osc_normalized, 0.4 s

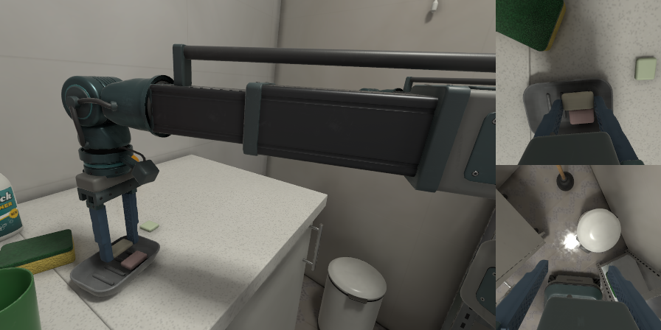R 771 15 908, 0 0 -100, 0 -100 0, 80. L 355 736 908, 0 0 -100, 83 -56 0, 41. Camera -25 605 1187, 92 -20 -33, -19 -98 6

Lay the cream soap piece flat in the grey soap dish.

[-0.001, 0.002, -0.051, 0.000, 0.000, 0.000, -1.00, -0.003, -0.001, -0.051, 0.000, 0.000, 0.000, 0.09]
